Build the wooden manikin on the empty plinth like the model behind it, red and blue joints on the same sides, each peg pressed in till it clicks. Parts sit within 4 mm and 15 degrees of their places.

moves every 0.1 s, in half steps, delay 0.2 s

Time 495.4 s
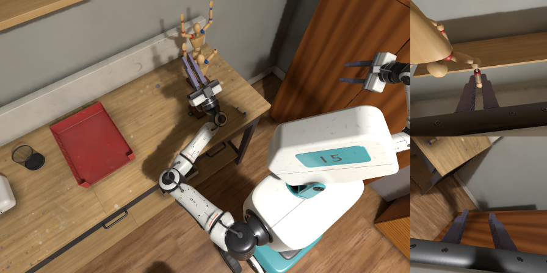C562 R648684422475571566525439575050e705695353 L486660417453436561420502441014e476714314

L500508500
L500510500
hold
hold
hold
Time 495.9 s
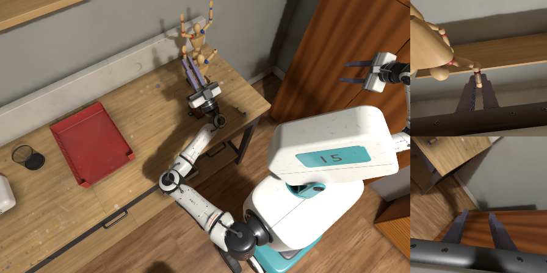C562 R648684422475571566525439575050e705695353 L486663417453436561419502441014e476715313

L501510501
L501522501
L503528503
L504534507
L504536510
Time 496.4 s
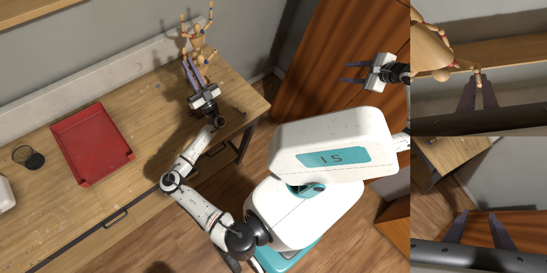C562 R648684421475571566525439575050e705695353 L486664416454434559420502440014e477716313

L504532510
L503520511e497496500
L502508510
L500500506
L499496501
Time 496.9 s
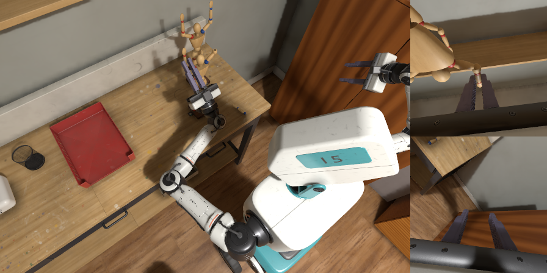C562 R648684422475571566525439575050e705696353 L486664416454435560420502440014e476715314

L499494499
hold
hold
L500498500501500499515
L500500500
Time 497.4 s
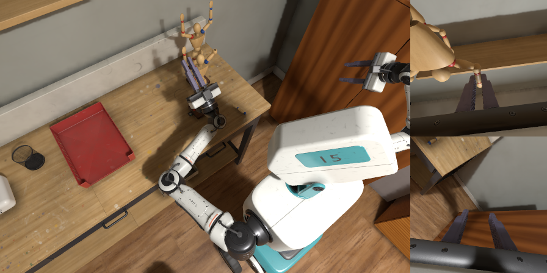C562 R648684422475571566525439575050e704696353 L486663417453436562419501441014e476715313

hold
hold
L500502500
hold
hold
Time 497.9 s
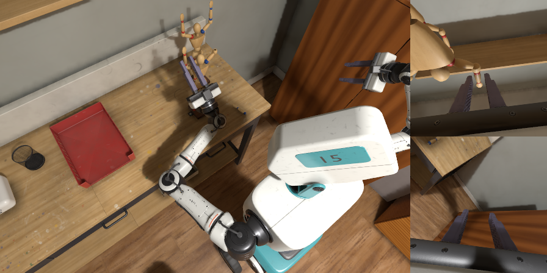C562 R648684422475571566525439575050e704695353 L486663416453436561420502441029e476715313

hold
R483502500499502501497e501490501 L507510487499500501500
R462510500496504504500e499478504 L512522470493500502500e494502492
R432528499490506507500e492476523 L511538450476498502500e469512457
R409546499483510512500 L510554438456496503500e456506439
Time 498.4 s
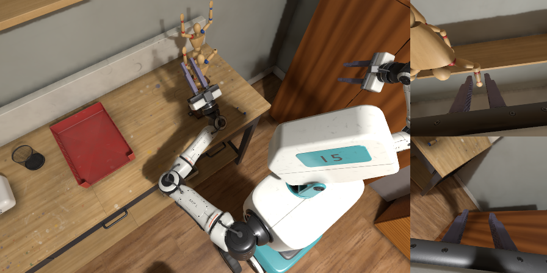C562 R644685422475571565527440575050e704693354 L488666413453437562420501440029e475716311

R397556498481512515496 L503556436444496504500
R394564498479514516494 L501552441437498509506
R395568497479516516500 L500548445432502513500
R397568498481516515500 L497546451431506515511e460432435
R397568498479516513500 L492544456431510515500
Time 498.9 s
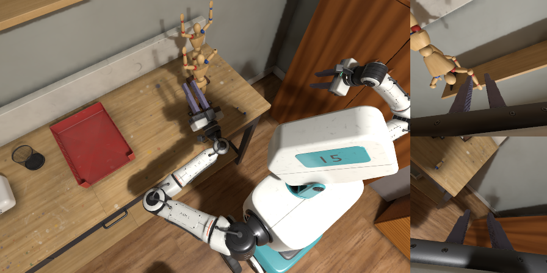C562 R617701422473579555544459580041e696690373 L489680397455474586422465448029e462711292

R398568500479516513500 L489542459431514515505
R397570501479516513500e424524577 L489542454431518515500
R398570500479516513500 L492542445434522514505
R401572500480516512500 L497544439437526514500
R400574501480516509500 L500548434439530511500
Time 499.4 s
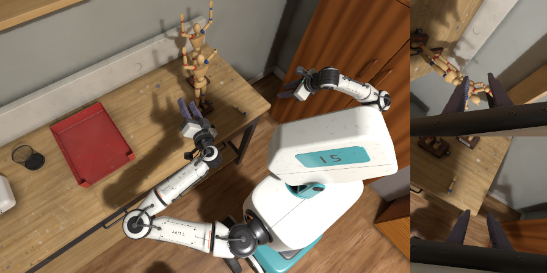C562 R588720422471585543560481578041e675697397 L486691384468526591427432494050e455691272

R401576503482514508500 L500546436445532508500
R404576502485514507500 L499544443451532508500
R417572504487512507500 L499538455461528507500
R431566506492508506500 L498532465469522504500
R455550507496504504500 L497524475482512502500
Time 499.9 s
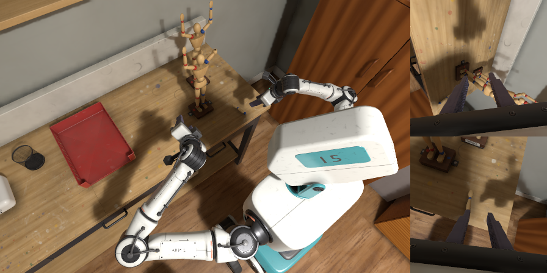C562 R562741422470590533571498571041e652709407 L485703368488564576439435545050e455686258

R478532506 L498516484493506502500
R493514504 L500510492497502500500
hold
hold
L500500500
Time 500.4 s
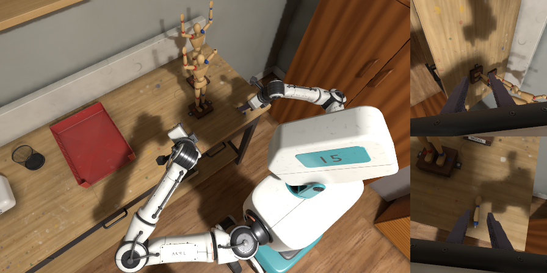C562 R556749423469590532572500569041e647713407 L485707364492571570443439555050e455686256

R500500500
hold
hold
R499500501
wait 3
R497516497
R493534499
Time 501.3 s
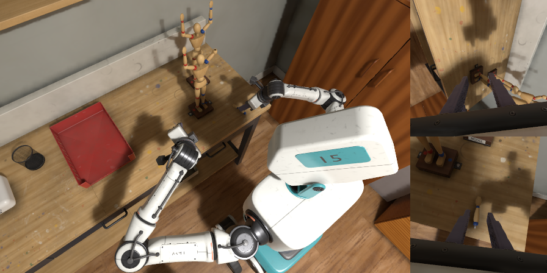C562 R555749423469590532572500569041e647713407 L485706364492571570443439555050e455686256

R492540503
R493536504500498500460
R496526504
R497516503
hold
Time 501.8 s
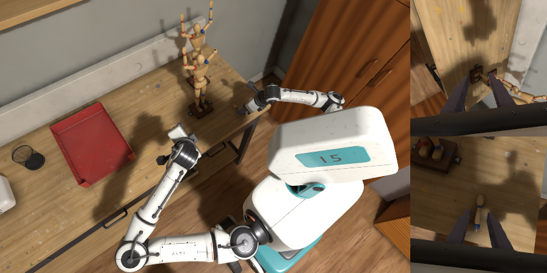C562 R554758424469590531572500570041e647717406 L485706364492571570443439555050e455686256

hold
hold
hold
hold
R499500501
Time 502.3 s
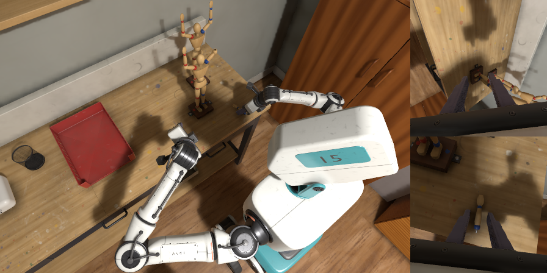C562 R554759424469590531572500570022e647717406 L485706364492571570443439555050e455686256

hold
hold
hold
R497480500
R494458500
R487426505506502503500
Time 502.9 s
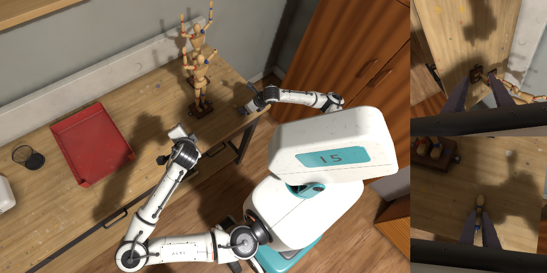C562 R553758424469590531572500570014e646717406 L485707364492571570443439555050e455686256

R476400511512502508500e475460515
R469388512520502516500
R465388514527504523500
R465392514533504529500
R464396515538504530500
